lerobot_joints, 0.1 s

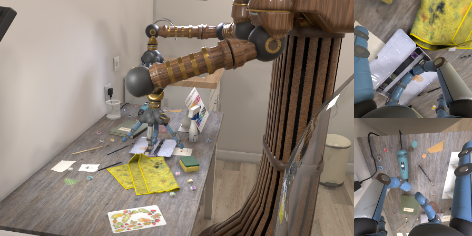R joints 87 82 -91 96 81 -90 -114, 561 -661 214, 0 0 -100, -55 84 0, 21, tips 0 -20 163, 144 0 160, 0 20 163, -146 0 157. L joints 11 73 -109 103 67 -84 0, 503 -89 40, 4 12 -99, 14 98 12, 9, tips 0 14 162, 137 0 165, 0 -15 163, -137 0 165. Torso joints 345. Base. Camera 342 1567 749, 3 -95 -33, -100 -4 3
{"right_j1.pos": 87.2, "right_j2.pos": 81.5, "right_j3.pos": -90.9, "right_j4.pos": 96.1, "right_j5.pos": 81.4, "right_j6.pos": -90.0, "right_j7.pos": -114.3, "right_grip.pos": 11, "right_thumb_x.pos": 0.0, "right_thumb_y.pos": -20.2, "right_thumb_z.pos": 162.6, "right_index_x.pos": 143.5, "right_index_y.pos": 0.0, "right_index_z.pos": 159.8, "right_middle_x.pos": -0.1, "right_middle_y.pos": 19.9, "right_middle_z.pos": 162.8, "right_ring_x.pos": -145.9, "right_ring_y.pos": 0.0, "right_ring_z.pos": 157.5, "left_j1.pos": 10.6, "left_j2.pos": 73.4, "left_j3.pos": -108.6, "left_j4.pos": 103.4, "left_j5.pos": 67.4, "left_j6.pos": -83.5, "left_j7.pos": 0.1, "left_grip.pos": 5, "left_thumb_x.pos": 0.0, "left_thumb_y.pos": 13.9, "left_thumb_z.pos": 162.2, "left_index_x.pos": 137.1, "left_index_y.pos": 0.0, "left_index_z.pos": 164.7, "left_middle_x.pos": 0.1, "left_middle_y.pos": -15.1, "left_middle_z.pos": 163.0, "left_ring_x.pos": -137.2, "left_ring_y.pos": 0.1, "left_ring_z.pos": 165.2, "t1.pos": 345.4, "forward.pos": 0.0, "left.pos": 0.0, "turn_left.pos": 0.0}

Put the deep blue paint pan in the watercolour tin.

{"right_j1.pos": 87.3, "right_j2.pos": 81.5, "right_j3.pos": -90.9, "right_j4.pos": 96.1, "right_j5.pos": 81.4, "right_j6.pos": -90.0, "right_j7.pos": -114.3, "right_grip.pos": 10, "right_thumb_x.pos": 0.0, "right_thumb_y.pos": -19.9, "right_thumb_z.pos": 161.9, "right_index_x.pos": 147.4, "right_index_y.pos": 0.0, "right_index_z.pos": 155.9, "right_middle_x.pos": -0.1, "right_middle_y.pos": 19.8, "right_middle_z.pos": 162.4, "right_ring_x.pos": -146.4, "right_ring_y.pos": 0.0, "right_ring_z.pos": 157.5, "left_j1.pos": 9.9, "left_j2.pos": 72.7, "left_j3.pos": -109.8, "left_j4.pos": 104.4, "left_j5.pos": 65.0, "left_j6.pos": -83.6, "left_j7.pos": 2.2, "left_grip.pos": 3, "left_thumb_x.pos": 0.0, "left_thumb_y.pos": 12.5, "left_thumb_z.pos": 161.1, "left_index_x.pos": 136.7, "left_index_y.pos": 0.0, "left_index_z.pos": 164.9, "left_middle_x.pos": 0.1, "left_middle_y.pos": -13.4, "left_middle_z.pos": 161.7, "left_ring_x.pos": -140.4, "left_ring_y.pos": 0.0, "left_ring_z.pos": 162.5, "t1.pos": 345.4, "forward.pos": 0.0, "left.pos": -0.1, "turn_left.pos": 0.0}
